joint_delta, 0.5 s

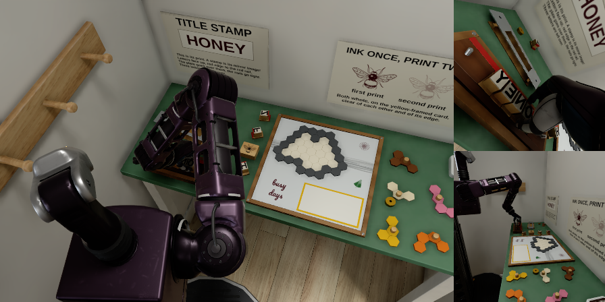R joints 108 -1 -134 115 69 -78 132, 422 -22 41, -9 -25 -96, 95 -31 0, 17, tips 13 17 105, 13 56 106, 6 37 56, -8 35 50, -18 34 45. Torso joints 674. Base. Camera -140 -249 980, 54 11 -84, 4 -99 -10

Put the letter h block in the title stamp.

R583522493554523543484515t500492500i500514499m499500505r500500504l500500502 B500500500
